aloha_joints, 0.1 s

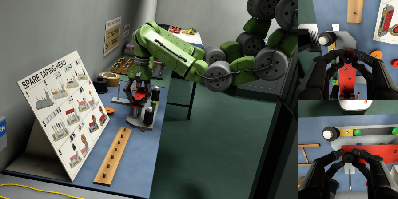R joints -11 7 43 62 121 147 42, 542 -111 91, 0 0 -100, 1 100 0, 19, tips 18 -17 147, 18 18 147, -18 18 146, -18 -18 147. L joints -16 10 41 62 122 146 -42, 542 66 91, 0 0 -100, 100 0 0, 20, tips 18 18 147, 18 -18 146, -18 -18 147, -18 18 146. Torso joints 782. Base. Camera 416 1180 525, 7 -93 -35, -98 -12 13
[-0.279, 0.167, 0.712, 1.076, 2.125, 2.543, -0.739, 0.15, 0.018, 0.018, 0.147, 0.018, -0.018, 0.146, -0.018, -0.018, 0.147, -0.018, 0.018, 0.146, -0.186, 0.118, 0.759, 1.083, 2.105, 2.567, 0.728, 0.15, 0.018, -0.017, 0.147, 0.018, 0.018, 0.147, -0.018, 0.018, 0.146, -0.018, -0.018, 0.147, 0.782, 0.000, 0.000, 0.000]

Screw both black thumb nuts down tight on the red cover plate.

[-0.279, 0.204, 0.628, 1.143, 2.084, 2.592, -0.307, 0.16, 0.019, 0.018, 0.147, 0.018, -0.018, 0.146, -0.018, -0.018, 0.147, -0.018, 0.018, 0.146, -0.187, 0.081, 0.839, 1.019, 2.146, 2.515, 0.294, 0.15, 0.019, -0.018, 0.147, 0.018, 0.018, 0.147, -0.018, 0.018, 0.146, -0.018, -0.018, 0.147, 0.782, 0.000, 0.000, 0.000]
